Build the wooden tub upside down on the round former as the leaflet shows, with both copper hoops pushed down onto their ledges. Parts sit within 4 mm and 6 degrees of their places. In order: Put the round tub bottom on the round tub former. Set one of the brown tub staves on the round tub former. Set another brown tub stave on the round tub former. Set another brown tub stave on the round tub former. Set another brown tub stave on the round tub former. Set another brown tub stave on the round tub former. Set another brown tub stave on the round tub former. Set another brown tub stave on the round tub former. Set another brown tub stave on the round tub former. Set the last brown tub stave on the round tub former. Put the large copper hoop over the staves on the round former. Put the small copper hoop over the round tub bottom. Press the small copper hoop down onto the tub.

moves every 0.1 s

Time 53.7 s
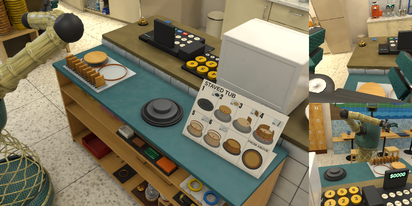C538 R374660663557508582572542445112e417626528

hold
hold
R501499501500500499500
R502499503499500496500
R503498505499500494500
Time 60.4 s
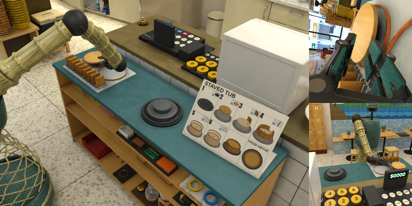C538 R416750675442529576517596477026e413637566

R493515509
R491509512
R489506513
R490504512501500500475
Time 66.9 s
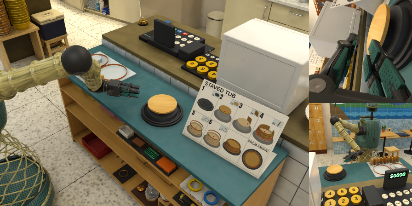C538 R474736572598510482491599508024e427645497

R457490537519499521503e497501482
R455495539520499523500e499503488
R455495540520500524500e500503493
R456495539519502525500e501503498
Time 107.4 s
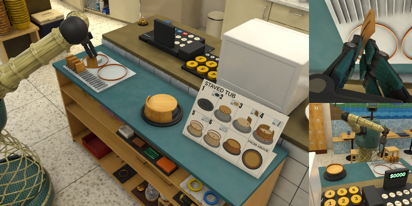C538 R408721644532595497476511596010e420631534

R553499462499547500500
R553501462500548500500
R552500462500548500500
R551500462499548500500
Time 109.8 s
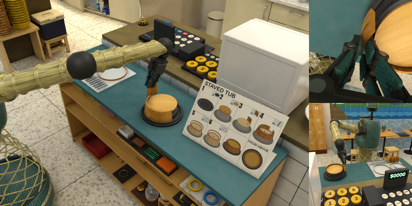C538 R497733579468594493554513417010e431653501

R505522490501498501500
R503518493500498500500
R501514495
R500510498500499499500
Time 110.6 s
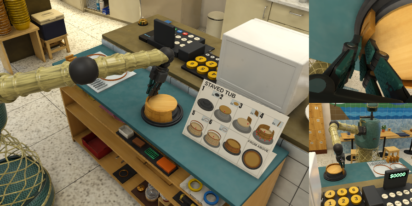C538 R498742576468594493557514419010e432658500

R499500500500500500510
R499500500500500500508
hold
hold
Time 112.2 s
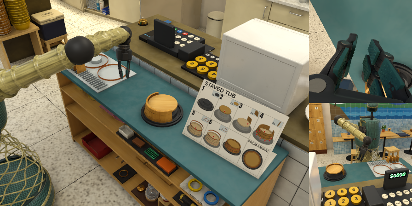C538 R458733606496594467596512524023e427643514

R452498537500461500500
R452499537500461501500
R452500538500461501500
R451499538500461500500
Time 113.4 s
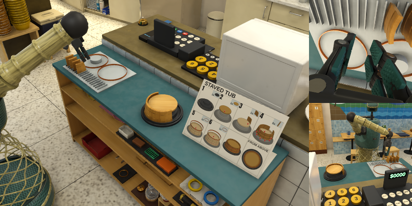C538 R389733657533594506447513584030e417633551

R466511525501475501500
R479517516501487501500
R490516508501495501500
R497508503
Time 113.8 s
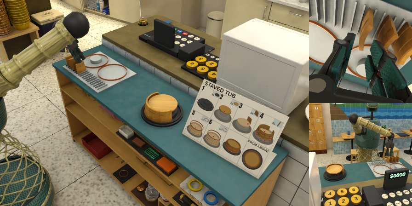C538 R381739663530595512432513572030e416636559

R500501500
hold
hold
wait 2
R501500500
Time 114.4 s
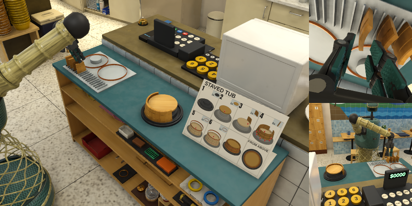C538 R381739663530595513432512572030e416637559

hold
hold
R500500499
hold
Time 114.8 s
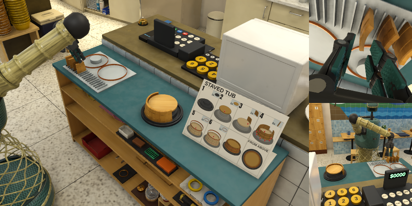C538 R381739663530595513432512573030e416637559

R500501500500500500494
R501506501
R502512501500500500492
R502510501
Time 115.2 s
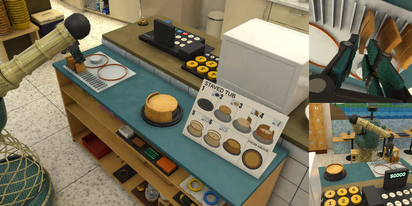C538 R382743663530595512432512573018e417638559

R501505501500499499482
hold
R499501500500500500500
hold
R500498500
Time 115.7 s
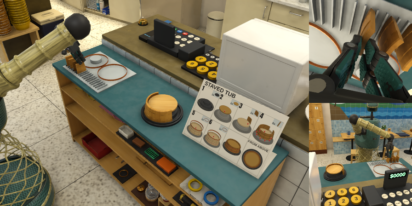C538 R382743664530594513432512572010e417638560

R500488499
R502475498500502500500
R511463493500511500500
R523458487500521500500
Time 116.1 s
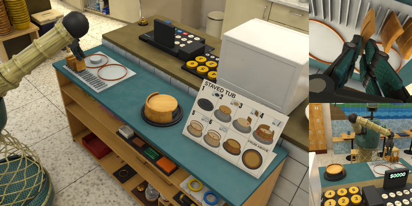C538 R384733662531594511437512577010e416634556

R536463479500531501500
R546472473500539500500
R552484470500544500500
R554494468499546500500
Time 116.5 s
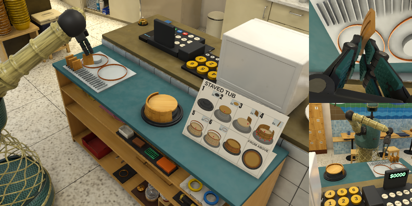C538 R400721653532595496478511597010e416629545

R555500467499547500500
R554501466500547500500e509507482
R553500466500547500500e510509481
R553500467500547500500e509509482
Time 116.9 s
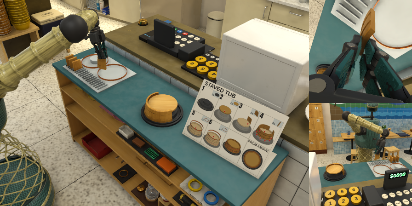C538 R424721639520595476547512587010e420631536

R552500468500547499500
R551500468500547499500
R550499468500546500500
R549500469500546500500
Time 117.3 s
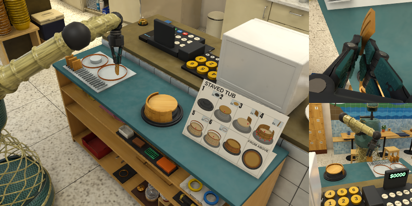C538 R450721623496595468596512525010e423636528

R549500470500546500500
R549499471500546500500
R548499472500546500500
R548500472500546499500
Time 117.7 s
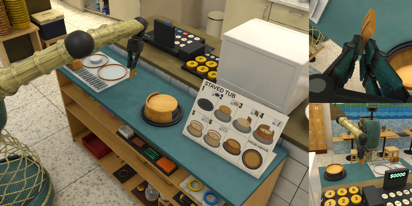C538 R472721610475594479589513456010e427641520

R549500473500546499500
R549499474500546500500
R550500475500546500500
R549500476500545499500
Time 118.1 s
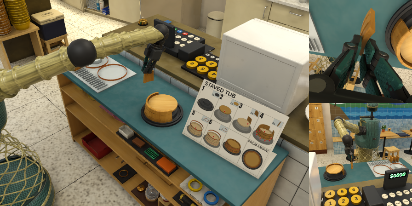C538 R494721598467594499538513408010e429647514

R545503477500539499500
R538506481500532499500
R526513487500520499500
R514517491500509499500
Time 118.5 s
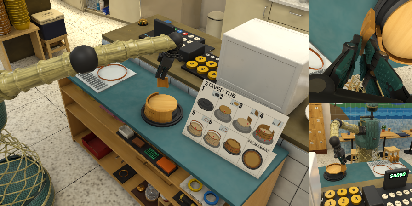C538 R511724589470594515491512401010e431653511

R505511496500503499500
R501503500
hold
R498498501
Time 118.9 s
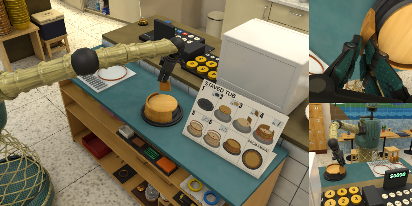C538 R513728588471595516488512402010e432654510

hold
hold
R499499501
R498498501
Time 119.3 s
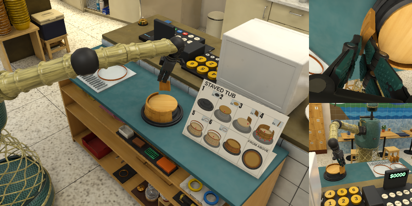C538 R513727588471595515488512402010e432654510

hold
hold
hold
R498508496500499500500
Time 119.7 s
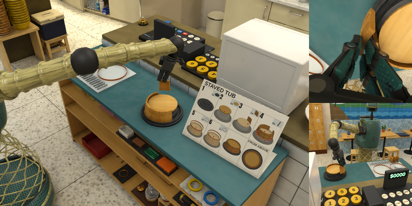C538 R513727588471595515488512402010e432654510

R498517491501498501500
R498522488501498501500
R498523488
R497519491500499500500
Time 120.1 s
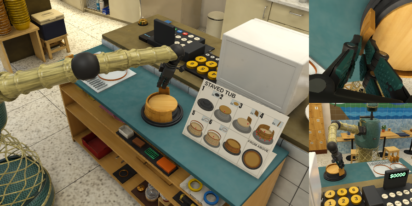C538 R512735584470594516490513401010e433657506

R497514494500498500500
R498511498e501503501
R498508500e501501503
R498504500
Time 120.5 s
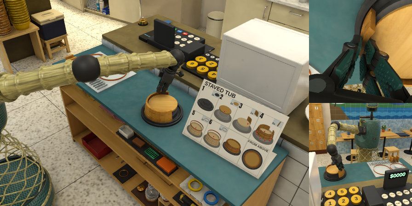C538 R511742582469594515492513401010e433659505

hold
hold
hold
hold
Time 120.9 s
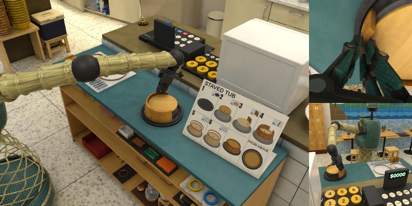C538 R511742581469594515492513401010e433659505

hold
R500499500499500500510
R500499500499500500508
hold
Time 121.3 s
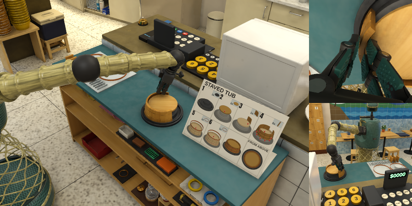C538 R512742581469594515492513401018e433659506

hold
R498492501501499500500
R497480502
R487475507500491500500
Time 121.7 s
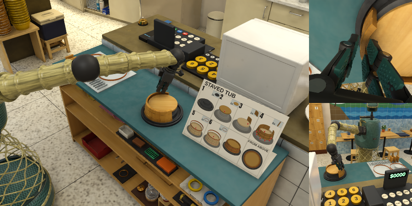C538 R511739582469594515493514401018e433658505

R470481516500477499500
R458489525499466499503
R450495529499459500500
R447497532499456500500
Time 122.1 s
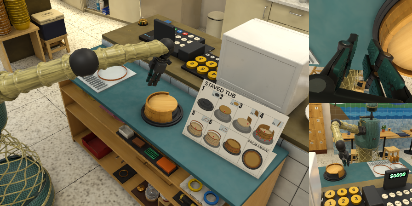C538 R495733591466594500539514409021e431652508

R447499531499456500500
R448499532499456500500
R450500531499457500500
R451500532500457500503
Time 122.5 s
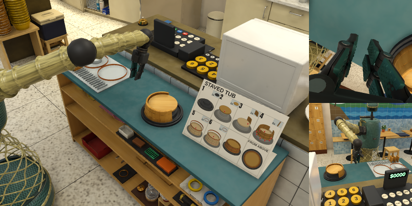C538 R472733605475594478588512453021e429646516

R450499533500456501500
R449498534500456500500
R449498535500457500500
R449499535499457500500
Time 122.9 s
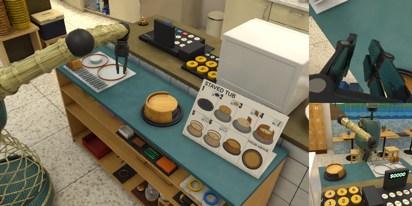C538 R450733619494594467597512519024e426640527

R450500535500457500500
R449499536500457501503
R448499536500457501500
R447500537500456500500
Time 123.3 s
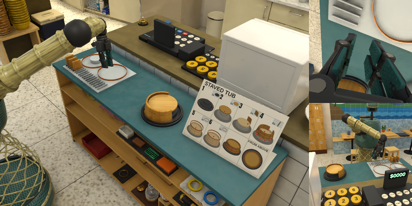C538 R427733635516594470564513576027e421636540

R447499537500456500500
R447499537500457500500
R446500537500457501500
R445500537500457501503
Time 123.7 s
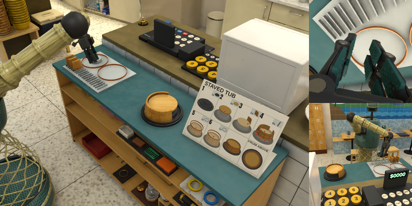C538 R403733652531594487502513599027e416633552

R445499537501457501500
R447501535501459501500
R452504531500463500500
R462511524500472500500
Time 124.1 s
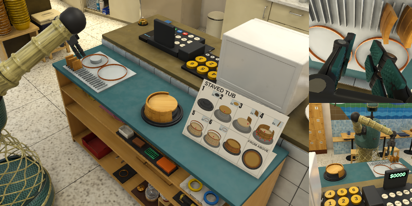C538 R383733665533594505449513585030e412633564

R476518516501485501500
R489517508501494501500
hold
R500501500
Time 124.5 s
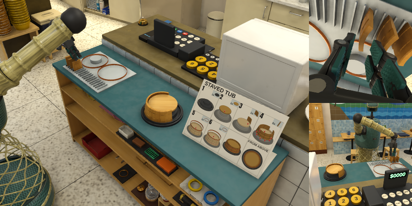C538 R373739671531594512432513572030e411635569

hold
hold
hold
hold
R501500500
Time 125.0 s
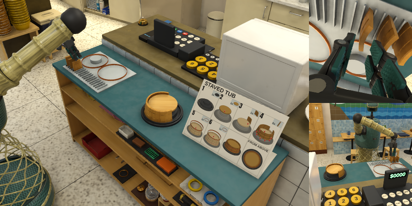C538 R373739671531594513432512572030e411635569

hold
hold
hold
R501506500500500500494
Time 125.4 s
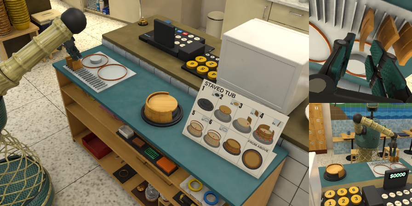C538 R374739671531594513432512573030e411636569

R502512501500499500488
R502510501
R501505501500500500482
hold
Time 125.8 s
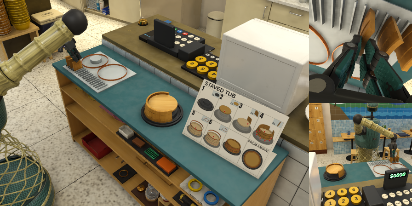C538 R375743672530594513432512572010e412637570

hold
hold
R500498500
R500487500
R502474498500503500500
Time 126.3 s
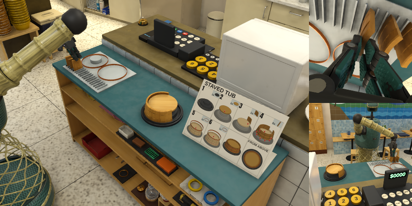C538 R375739672530594513432512572010e411636569

R511464493500512500500
R521461487500522500500
R533464480500532501500
R543471474500540501500
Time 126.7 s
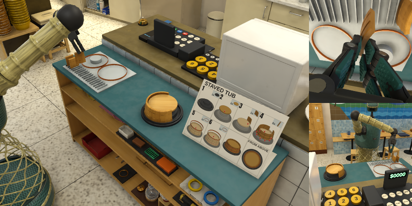C538 R386724665532595501464511593010e410629561

R551483469500544500500
R555494466499546500500
R555499465499547500500
R555501465500547500500
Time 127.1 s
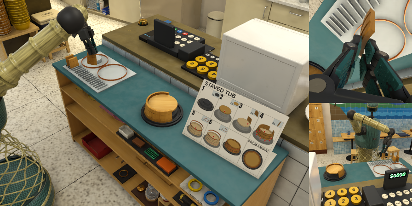C538 R410721650524595480532512594010e413627550

R554501465500546499500
R553500465499546499500
R552500466499546500500
R552500467500546500500
